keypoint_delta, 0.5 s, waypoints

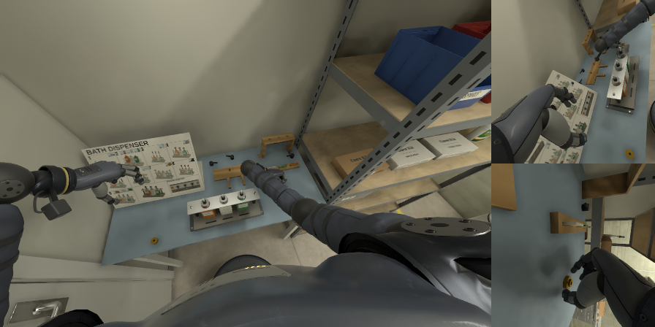R 175 746 378, 49 72 -50, 72 0 70, 22, tips 15 21 125, 15 73 126, 6 43 74, -9 40 66, -21 39 60. L -351 443 214, 0 100 0, -52 0 -85, 62, tips 15 -8 125, 24 -85 125, 6 -85 125, -10 -40 66, -21 -39 60. Base. Camera 763, 0 82 57, 100 0 0

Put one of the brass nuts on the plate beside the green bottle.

R507505493496501497502501504t500499500i500500500m500500500r500500500l500500500 L500500500503500503498500496t500500500i500499500m500500500r500500499l500500500 B500500500
